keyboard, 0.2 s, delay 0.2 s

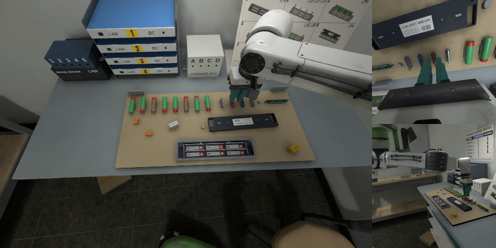R 181 415 302, 0 100 0, -100 0 -3, 15. Base. Head 18 65. Camera 472, 0 91 42, 100 0 0

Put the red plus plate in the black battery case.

> f4
